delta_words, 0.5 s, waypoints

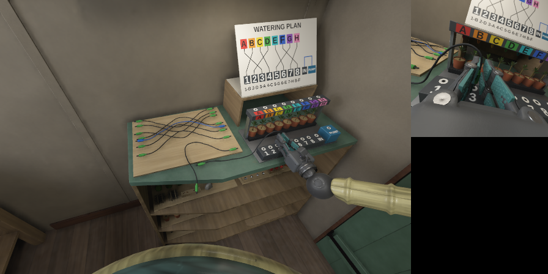R 322 556 553, -30 0 95, 95 0 30, 10. Base. Camera 1520, 0 70 72, 100 0 0

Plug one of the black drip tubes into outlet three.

R down 13 close 10 B500500500
